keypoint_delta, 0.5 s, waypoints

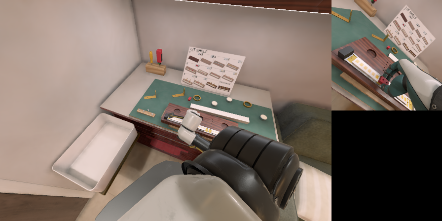R 141 638 402, 4 100 4, 29 -5 95, 14, tips 14 32 124, 23 61 125, 6 60 126, -10 43 56, -22 42 51. Base. Head -38 52. Camera 711, 0 79 61, 100 0 0

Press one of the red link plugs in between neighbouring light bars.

R500500500497501491503500509t500495501i500505500m500505501r500500500l500500500 B500500500 E500500
